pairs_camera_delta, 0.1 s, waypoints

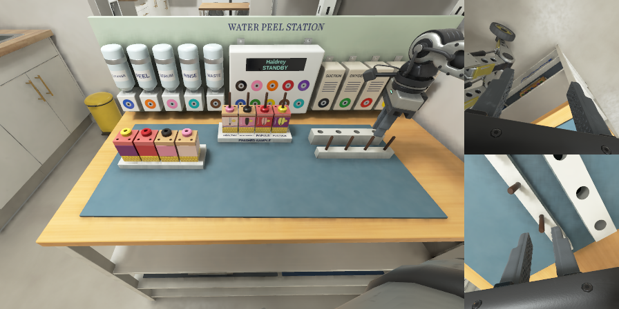R 411 -72 539, 0 71 71, 38 -65 65, 24. L -449 187 83, 0 71 71, -63 -55 55, 64. Base. Head -20 45. Camera 445, 0 -71 -71

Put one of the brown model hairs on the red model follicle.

R: position x=+0 y=+23 z=+23 rotation rx=-0.2 ry=-0.5 rz=+0.6 | L: position x=+0 y=+1 z=-1 rotation rx=-0.1 ry=+0.2 rz=+0.4 | base forward=+0 left=+0 turn_left=+0.0 | head pan=+0.1 tilt=+0.0
